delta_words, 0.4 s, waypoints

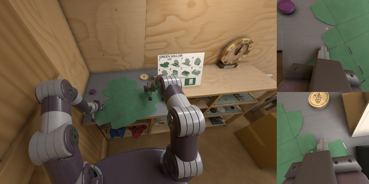R 84 689 649, -10 78 61, 99 0 16, 0. L -291 701 476, 11 78 61, 99 -1 -17, 0. Base. Camera 1619, 0 75 67, 100 0 0

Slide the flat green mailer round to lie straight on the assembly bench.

R left 4 down 11 away 9 tipleft 1 L right 1 down 5 tipaway 0 open 1 B500500500
